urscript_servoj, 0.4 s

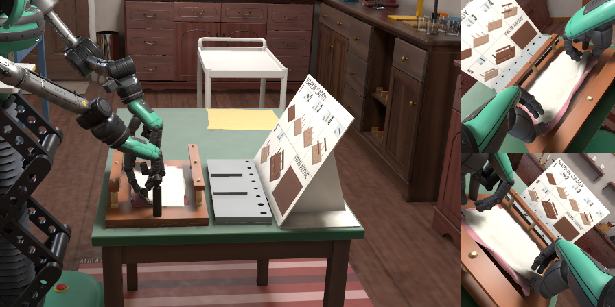R joints 6 84 -46 118 20 -26 56, 364 -320 827, 8 -2 -100, 96 26 7, 13, tips 12 22 124, 21 50 123, 4 50 121, -10 38 59, -21 37 55. L joints 37 6 -69 94 19 -80 53, 348 -133 841, -22 -2 -98, -92 35 20, 12, tips 12 -28 124, 21 -55 125, 4 -56 125, -10 -38 58, -21 -37 55. Torso joints 324. Base. Camera 374 -1683 1406, 13 93 -34, 99 -13 3
servoj([0.1056, 1.4647, -0.7951, 2.0620, 0.3482, -0.4585, 0.9799]) # right
rq_move(221) # right
set_thumb([0.012, 0.022, 0.124]) # right
set_index([0.021, 0.050, 0.123]) # right
set_middle([0.004, 0.050, 0.121]) # right
set_ring([-0.010, 0.038, 0.059]) # right
set_little([-0.021, 0.037, 0.055]) # right
servoj([0.6521, 0.1133, -1.2096, 1.6343, 0.3311, -1.3935, 0.9262]) # left
rq_move(222) # left
set_thumb([0.012, -0.028, 0.124]) # left
set_index([0.021, -0.055, 0.125]) # left
set_middle([0.004, -0.056, 0.125]) # left
set_ring([-0.010, -0.038, 0.058]) # left
set_little([-0.021, -0.037, 0.055]) # left
set_torso([0.324])
set_base([0.000, 0.000, 0.0000])

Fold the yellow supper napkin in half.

servoj([0.1301, 1.4735, -0.7874, 2.0659, 0.5395, -0.4891, 0.8358]) # right
set_middle([0.004, 0.050, 0.122]) # right
servoj([0.6571, 0.1135, -1.2073, 1.6578, 0.3222, -1.4149, 0.9319]) # left
rq_move(221) # left
set_middle([0.004, -0.055, 0.125]) # left
set_ring([-0.010, -0.038, 0.059]) # left
set_little([-0.020, -0.037, 0.055]) # left
set_base([0.000, 0.000, 0.0001])
